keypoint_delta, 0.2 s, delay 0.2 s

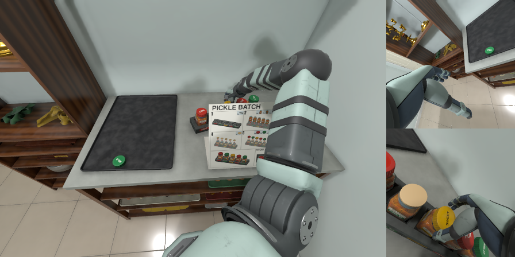R 197 524 641, 0 100 0, -20 0 98, 66, tips 12 -1 105, 20 78 105, 5 78 105, -8 34 55. L -382 320 33, 0 100 0, 62 0 -78, 81, tips 13 10 103, 18 -89 104, 3 -89 105, -11 -90 102. Base. Head -39 49. Camera 642, 0 75 66, 100 0 0

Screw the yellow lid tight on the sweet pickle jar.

R503500500555502533442500470t500499500i500500500m500500500r500500500 L501500500499500501499500501 B500500500 E500500
